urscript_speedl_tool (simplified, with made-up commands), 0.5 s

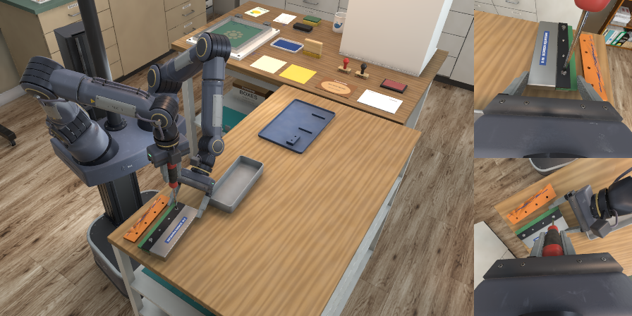R -187 819 849, 0 100 -1, 80 1 60, 29. L -161 973 854, -37 58 -73, -89 0 45, 96. Camera 996, 0 66 75, 100 -1 0

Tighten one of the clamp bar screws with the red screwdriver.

right: speedl(in_tool([-0.001, 0.001, 0.003, 0.02, 0.04, 1.82]), a=5)
right: rq_move(254)
left: speedl(in_tool([0.000, 0.000, 0.000, 0.00, 0.00, 0.00]), a=5)
left: rq_move(53)
